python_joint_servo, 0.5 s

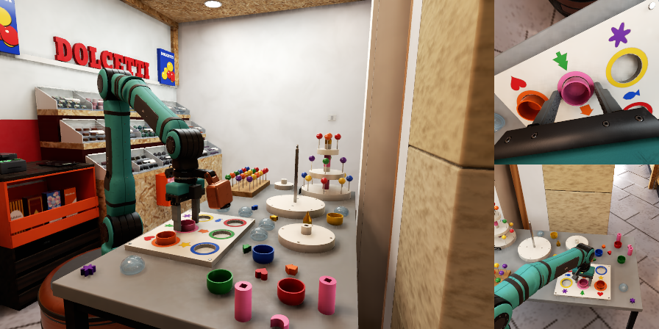R joints 7 -3 119 0 64 -17, 584 -61 812, 0 0 -100, -17 98 0, 64. Camera 1222 -545 1101, -64 75 -15, 76 65 1
arm.servo_j([0.116, -0.058, 2.080, -0.001, 1.116, -0.290])
arm.gripper.move(0.064)

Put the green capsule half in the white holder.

arm.servo_j([0.146, 0.013, 1.954, -0.001, 1.173, -0.287])
